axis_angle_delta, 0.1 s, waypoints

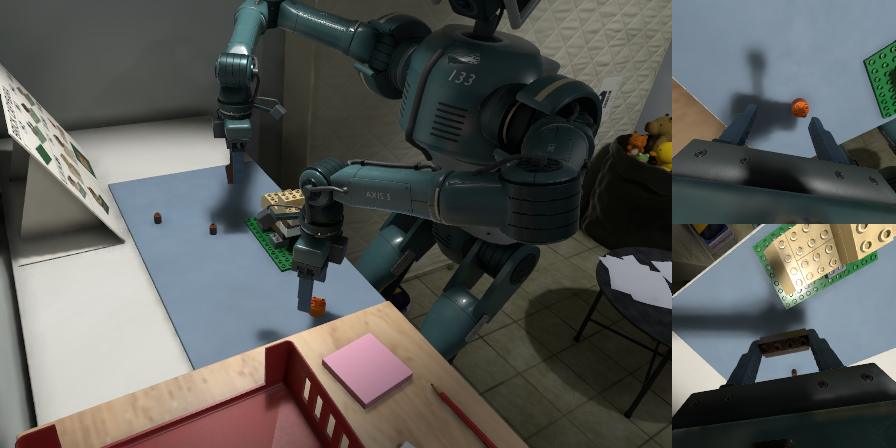R 422 -216 140, -1 0 -100, 29 96 0, 62. L 429 132 86, 1 -1 -100, -75 -67 0, 72. Base. Camera 795 682 659, -49 -68 -55, -85 52 11

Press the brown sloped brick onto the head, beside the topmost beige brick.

right position: -2.0 4.0 1.4; rotation: 0.01 0.01 1.00 28.1; gripper: 5.3
left position: 0.1 0.3 -0.9; rotation: 0.08 0.07 0.99 2.7
base: 0.0 0.0 0.0
